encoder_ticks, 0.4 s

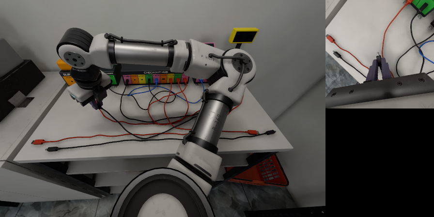R joints 36 109 -66 126 109 -83 37, 560 241 97, 15 26 -95, 85 -52 0, 11. Torso joints 625. Base. Head 0 49. Camera 248 0 429, 66 0 -75, 0 -100 0
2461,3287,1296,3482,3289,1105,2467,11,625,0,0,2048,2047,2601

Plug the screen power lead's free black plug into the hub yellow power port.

2505,3277,1289,3445,3245,1058,2588,0,625,0,0,2048,2047,2600
